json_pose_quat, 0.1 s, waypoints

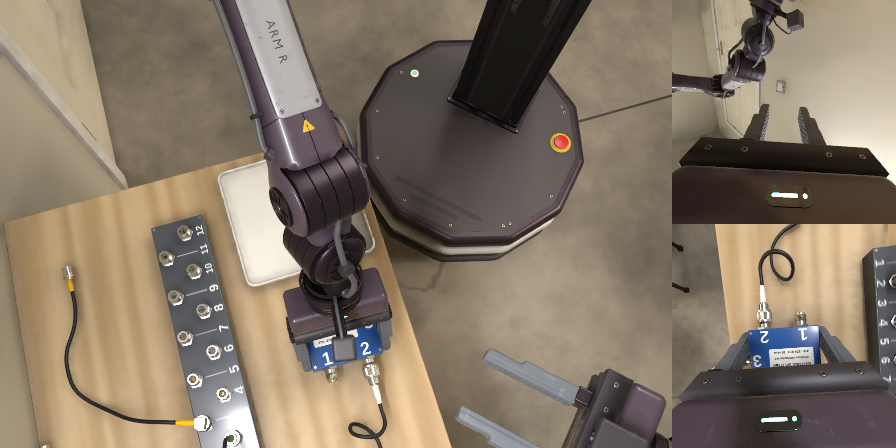R 633 -2 43, 30 30 -91, 69 -72 0, 89. L 640 122 341, 0 -100 -8, 100 0 0, 40. Camera 725 31 895, -26 -14 -96, -48 88 0
{"right": {"position": [0.633, -0.002, 0.043], "rotation": [0.083, -0.906, -0.362, -0.201], "gripper": 0.089}, "left": {"position": [0.640, 0.122, 0.341], "rotation": [0.479, 0.521, 0.520, -0.479], "gripper": 0.040}}

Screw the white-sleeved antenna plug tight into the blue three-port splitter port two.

{"right": {"position": [0.631, -0.003, 0.021], "rotation": [0.082, -0.907, -0.362, -0.200], "gripper": 0.070}, "left": {"position": [0.640, 0.121, 0.341]}}
